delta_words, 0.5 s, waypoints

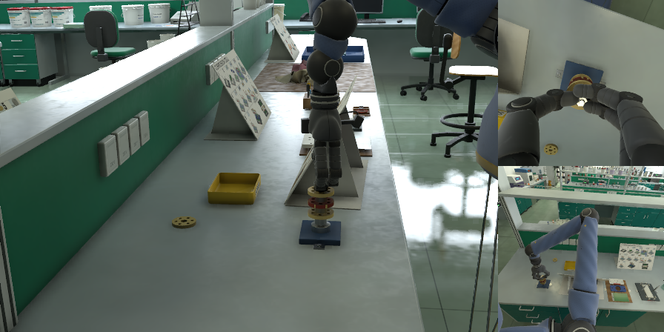R 153 471 1335, 0 100 -1, 7 -1 -100, 0, tips 0 -14 158, 15 -2 154, -15 15 160. Camera 590, -1 30 95, 100 3 0

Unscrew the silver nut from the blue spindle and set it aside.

R left 1 down 1 away 2 ccw 31t500516489i500497498m500483491
